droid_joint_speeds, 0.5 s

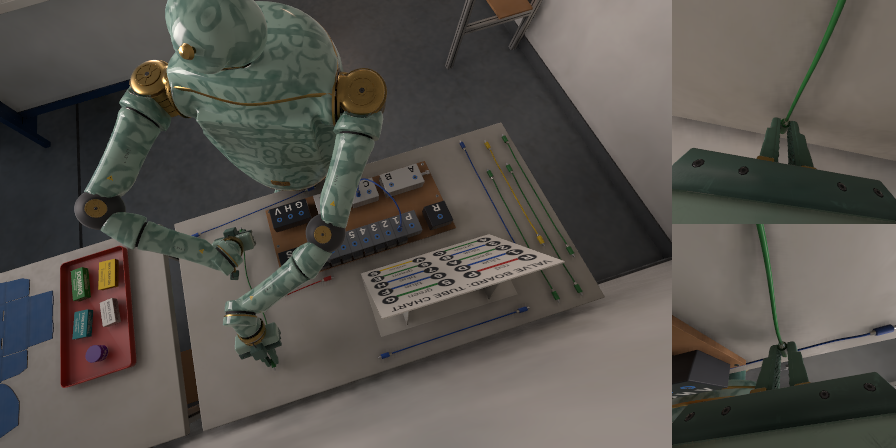R joints 93 18 -123 99 -95 92 23, 301 -126 853, -55 -21 -81, 36 -93 0, 12. L joints 75 -5 -91 42 60 -82 110, 657 43 852, 53 25 -81, -43 90 0, 12. Torso joints 342. Base. Camera 558 282 1801, -32 -11 -94, -12 99 -7

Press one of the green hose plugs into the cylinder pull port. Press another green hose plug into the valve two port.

[0.32, 0.36, 0.27, 0.45, 0.15, 0.00, -0.29, 1.00, 0.21, 0.43, 0.30, 0.75, 0.44, -0.34, 0.40, 1.00, 0.001, 0.000, 0.000, 0.000]
